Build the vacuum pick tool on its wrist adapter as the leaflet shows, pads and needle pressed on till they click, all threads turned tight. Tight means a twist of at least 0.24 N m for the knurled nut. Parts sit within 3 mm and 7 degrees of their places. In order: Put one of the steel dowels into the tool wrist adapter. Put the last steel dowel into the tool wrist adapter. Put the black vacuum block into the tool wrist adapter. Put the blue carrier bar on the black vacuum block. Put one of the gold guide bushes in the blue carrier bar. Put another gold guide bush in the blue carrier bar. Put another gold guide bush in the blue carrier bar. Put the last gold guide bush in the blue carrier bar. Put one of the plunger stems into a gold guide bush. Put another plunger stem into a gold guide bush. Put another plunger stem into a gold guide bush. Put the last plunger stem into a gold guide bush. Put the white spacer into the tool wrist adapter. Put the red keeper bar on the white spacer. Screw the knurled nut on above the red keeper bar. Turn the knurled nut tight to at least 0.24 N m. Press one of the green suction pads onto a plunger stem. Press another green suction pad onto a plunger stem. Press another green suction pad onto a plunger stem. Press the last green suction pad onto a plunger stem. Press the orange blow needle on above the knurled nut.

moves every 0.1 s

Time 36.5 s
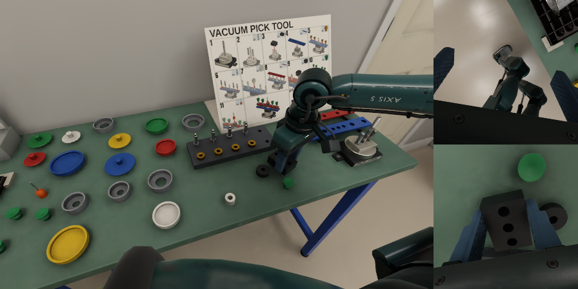C545 R543607336500600498421499438044e609538303 L367561244500600500546500589110e376536175 E482545

R516470504500490500500
R523472507501486500500
R527476508501483500500
R528479508500483500500
R529482508500483500500
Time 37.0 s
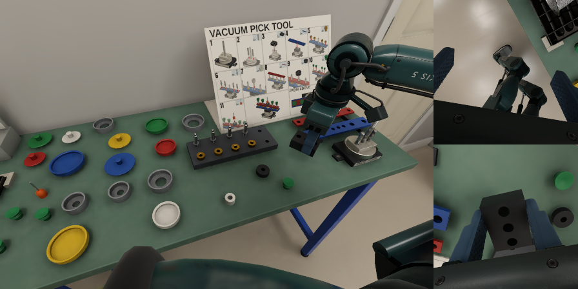C545 R557592340500600499443499418044e615536294 L367561244500600500546500589110e376536175 E482545

R528483508500482500500
R528484508500482499500
R529483509500483499500
R528483508500483500500
R528483508500483500500
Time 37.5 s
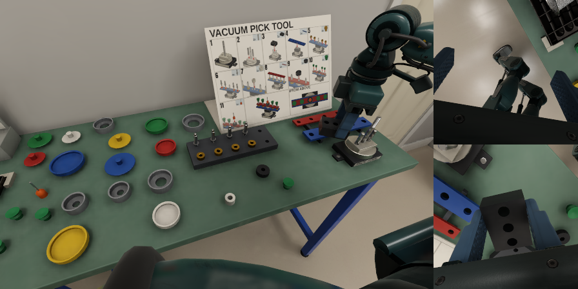C545 R572583344500600499473499404044e620536287 L367561244500600500546500589110e376536175 E482545

R528484508500482500500
R528484508501482500500
R528484508501483500500
R529484508500483499500
R528486508500482499500
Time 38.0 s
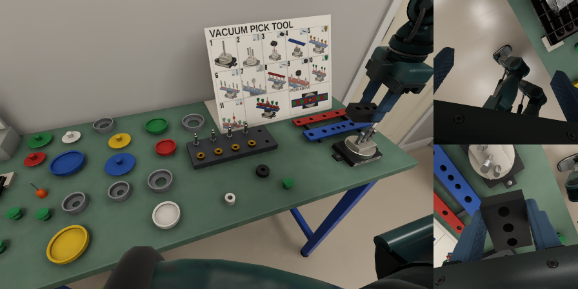C545 R588574349501600499506499400044e621536284 L367561244500600500546500589110e376536175 E482545

R528488508500482500500
R527493508500484500500
R523500507500486500500
R517506505500489500500
R509509503501494499500
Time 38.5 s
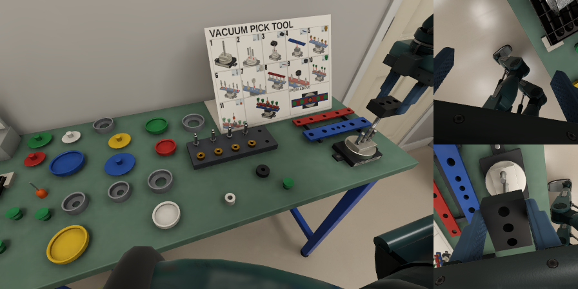C545 R600573353500600499531499405044e622536283 L367561244500600500546500589110e376536175 E482545

R503508501
R501504500500500500500
hold
hold
R499499500
hold
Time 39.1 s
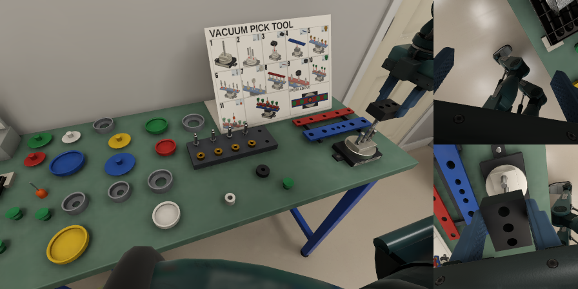C545 R601575353501600499532499405044e622536282 L367561244500600500546500589110e376536175 E482545

hold
R499499500
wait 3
R500500500
R501502501500499500500
R501504501
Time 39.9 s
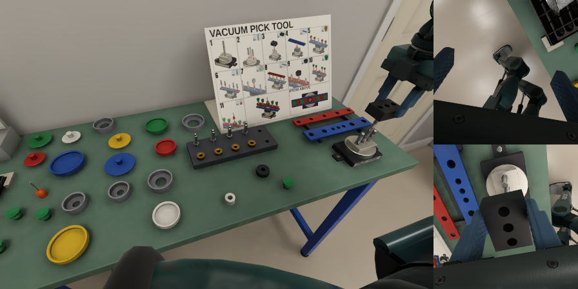C545 R601576353501600499532499405044e622536283 L367561244500600500546500589110e376536175 E482545

R501505500
R500504499
R500504500
R500505500
R500505500
